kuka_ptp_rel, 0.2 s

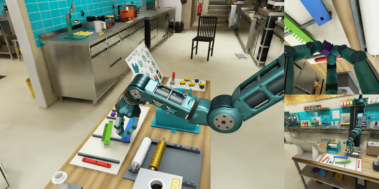R joints 30 32 76 -23 -72 -125, 555 -300 99, 25 4 -97, -17 98 -1, 11, tips 0 -28 152, 6 3 153, -5 3 153. Torso joints 752. Base. Camera 556 345 603, -11 -88 -47, -99 14 -3

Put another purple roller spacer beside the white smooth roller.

PTP_REL {A1 3.67, A2 -1.38, A3 7.21, A4 -1.43, A5 -6.18, A6 -0.37}
GRIP(15.6)
SET_thumb({thumb_x 0.0, thumb_y 1.2, thumb_z -0.1})
SET_index({index_x -1.0, index_y 0.0, index_z -1.0})
SET_middle({middle_x 1.1, middle_y -1.0, middle_z -1.0})
